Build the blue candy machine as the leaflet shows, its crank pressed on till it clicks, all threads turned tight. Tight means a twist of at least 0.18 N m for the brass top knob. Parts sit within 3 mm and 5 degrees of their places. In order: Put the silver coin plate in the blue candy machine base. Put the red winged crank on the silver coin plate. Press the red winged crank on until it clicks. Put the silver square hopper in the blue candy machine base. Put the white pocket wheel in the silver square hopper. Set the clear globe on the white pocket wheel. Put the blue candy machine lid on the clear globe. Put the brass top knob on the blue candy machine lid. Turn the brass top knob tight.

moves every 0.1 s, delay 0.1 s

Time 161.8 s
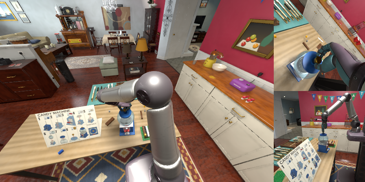C541 R477642360500600500584500554026t515525624i524566625m506566625r490543556l478542551e512542299

R501501498500425500500i500501500m500502500
R501501498500430499500
R501500498501440499500
R500500498501449500500t500499500r500499502l500499501
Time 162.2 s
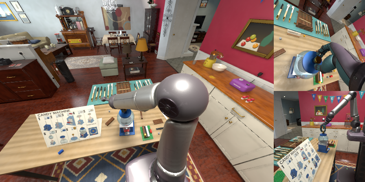C541 R477642360500600499519501598030t514523624i524568625m506569625r490543556l478542551e523537287

R500500498500455500500t501500500i500501500m500501500r500498503l500499504
R501500499500462501500i500502500r500499503l500499503
R501501500501467501500
R501501501501471501500r500500502l500500502e521501507
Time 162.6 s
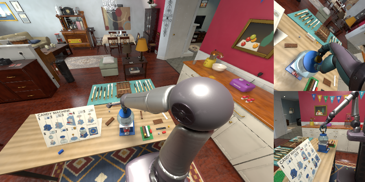C541 R477642360500600498468502595032t515523624i524569625m506570625r490542559l478540554e529535281

R501501501501472500500i500500501l500500503
R501501501501472500500t500501500r500500502e532504518
R501501500500468501500m501500500r500500502e538508524
R501501500500463501500i499500500r500500502l501500502
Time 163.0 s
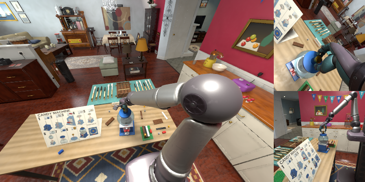C541 R477643360501600500439501579031t515523624i524569626m506570625r490542561l478540557e537536285

R501500500500459501500r500500502
R501499500501456501500r500500502
R501499500501447501500r500500502l500499501
R501499500500437501500
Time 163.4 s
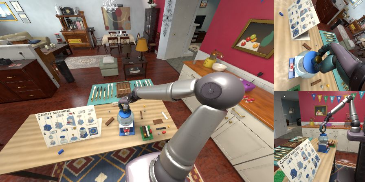C541 R476643360501600500410501543031t515524624i523569626m507570625r490541564l478540558e554542298

R501500500500429501500r500499501
R502501501500427501500t500505500i500495500m500495500r500499501l501500501
R502502500500436500500r500499501
R501502499500452500500i500494500m500495500
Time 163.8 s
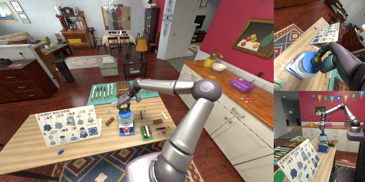C541 R476642360500600500406500465027t515526624i523567626m507567625r490541565l478539559e569563321

R501502498500482499500t499500500i500498499m499500500
R501502498500511499500t501512497i499492498m499495498r500500499l500500499
R501502498500540499500t502525492i498487496m499490496r500500497l500500497
R501501498500560500500t504533486i498482494m500485493
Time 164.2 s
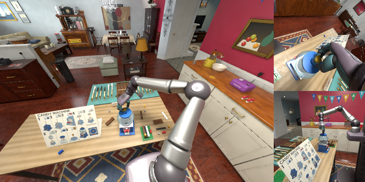C541 R477642360500600500414500449023t514528624i524566626m506565625r490540565l479539559e568570329

R501501499500571500500t505532487m500486494r500500497l501500497
R500501499500573501500t506532487i497482494m500485494r500500497l501501498
R500501499500566501500l501501498
R500502499500557500500r500500497l500500498
